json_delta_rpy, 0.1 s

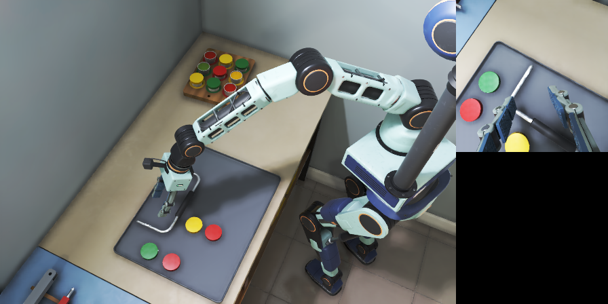R 348 677 880, 12 38 -92, 95 -32 -1, 58. Base. Camera -281 912 2072, 45 -35 -82, -62 -79 0

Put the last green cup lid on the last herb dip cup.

{"arm": {"position": {"x": -13.5, "y": 18.2, "z": -4.5}, "rotation": {"roll": 0.2, "pitch": -0.2, "yaw": 1.2}}}
